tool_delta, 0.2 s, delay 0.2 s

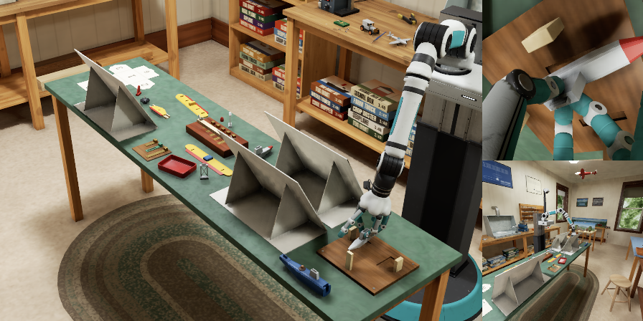R 403 1322 1683, -22 97 -7, 70 10 -71, 8, tips 0 -11 146, 95 -31 142, 7 11 145, -7 11 146, -94 -30 143. Base. Camera 1395, 0 53 85, 100 0 0

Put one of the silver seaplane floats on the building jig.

R502499503503501514492t500523484i494502503m489482487r510481486l504501502
